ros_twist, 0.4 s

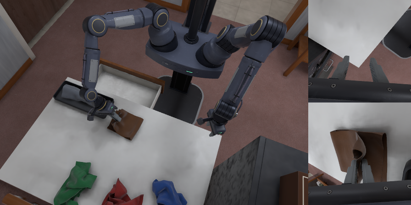R 565 -212 844, 0 60 -80, -1 -80 -60, 10. L 484 255 952, 0 0 -100, -87 -50 0, 44. Base. Camera 959 98 1940, -45 -13 -88, -36 93 5

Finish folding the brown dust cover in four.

right_twist: {linear: {x: 0.000, y: -0.015, z: -0.016}, angular: {x: 0.00, y: -0.02, z: 0.00}}
right_gripper: {position: 0.027}
left_twist: {linear: {x: 0.000, y: 0.000, z: 0.000}, angular: {x: 0.00, y: 0.00, z: 0.00}}
left_gripper: {position: 0.044}
cmd_vel: {linear: {x: 0.000, y: 0.000}, angular: {z: 0.000}}
